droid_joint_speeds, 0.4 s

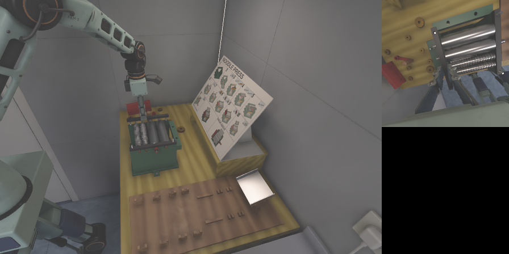R joints -23 34 25 96 -18 52 55, 424 348 183, 3 2 -100, -1 -100 -2, 13. Torso joints 388. Base. Camera 406 -412 700, 24 75 -62, 96 -27 4

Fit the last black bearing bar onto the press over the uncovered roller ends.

[0.09, -0.01, 0.04, 0.11, 0.06, -0.19, -0.07, 1.00, 0.000, 0.000, 0.000, 0.000]
